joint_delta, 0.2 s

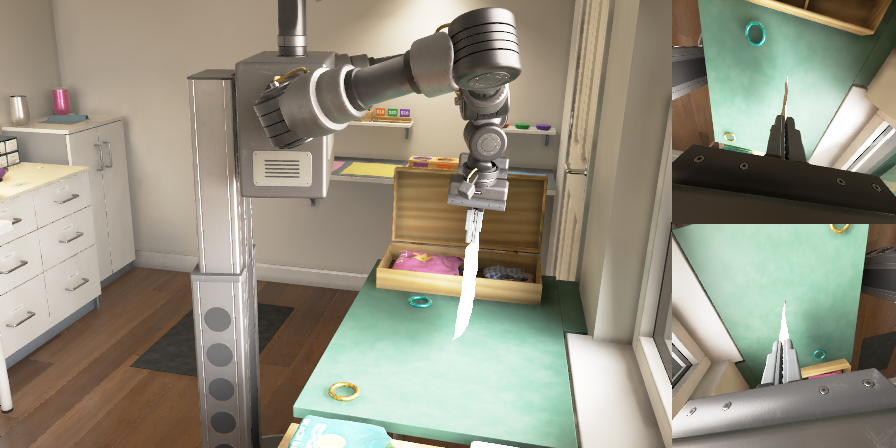R joints 115 31 -121 126 -55 9 104, 428 -181 304, -3 15 -99, -98 21 6, 2. L joints 101 12 -102 102 -71 13 80, 475 43 302, -8 -13 -99, 98 -20 -5, 2. Torso joints 802. Base. Camera 209 -1473 742, -4 95 -31, 100 4 1

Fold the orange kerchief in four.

R495499499506501492505502 L498502498509504495506502 B500500500
